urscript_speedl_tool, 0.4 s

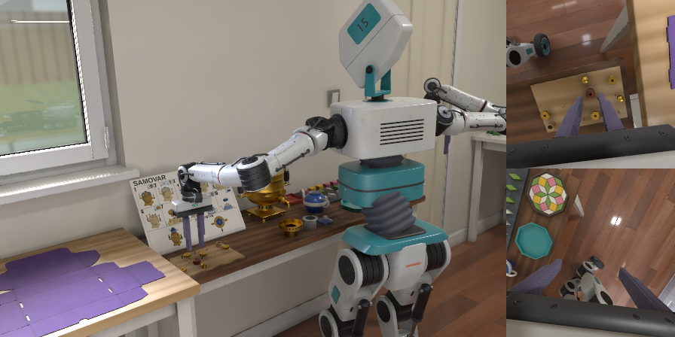R 701 432 1866, 0 100 0, 80 0 -61, 128. L -225 648 1483, 0 100 0, -85 0 -53, 36. Base. Camera 730, -1 25 97, 100 4 0

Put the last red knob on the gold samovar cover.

speedl(in_tool([0.000, 0.000, 0.000, 0.00, 0.00, 0.00]), a=5) # right
rq_move(0) # right
speedl(in_tool([-0.001, -0.001, 0.053, 0.00, 0.00, 0.00]), a=5) # left
rq_move(184) # left
set_base([0.000, 0.000, 0.000])
